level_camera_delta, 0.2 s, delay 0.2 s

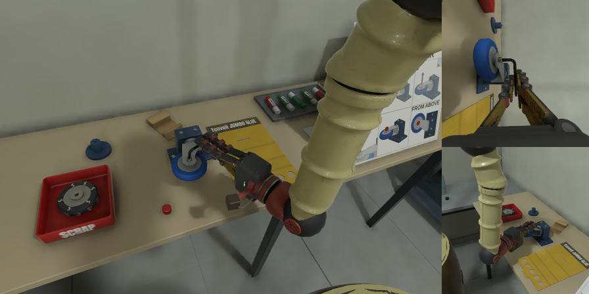R -9 445 441, -70 5 71, -4 -100 3, 5. Base. Camera 562, 4 72 69, 100 -6 0

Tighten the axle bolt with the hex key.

R503501486500533500495
